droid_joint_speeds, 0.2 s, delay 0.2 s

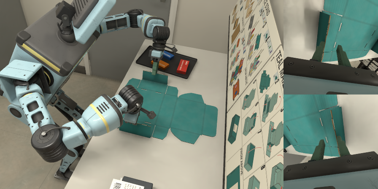R joints 127 49 -81 103 106 -82 56, 523 -179 88, 2 36 -93, -1 -93 -36, 35. L joints 126 48 -80 102 106 -83 54, 526 174 88, 0 -36 -93, -2 -93 36, 36. Torso joints 296. Base. Camera 702 -868 893, -17 71 -68, 96 26 4

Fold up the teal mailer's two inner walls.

[0.07, -0.15, -0.12, 0.03, -0.06, 0.08, 0.17, 0.46, 0.08, -0.13, -0.13, 0.04, -0.07, 0.08, 0.15, 0.46, -0.002, 0.000, 0.000, 0.00]
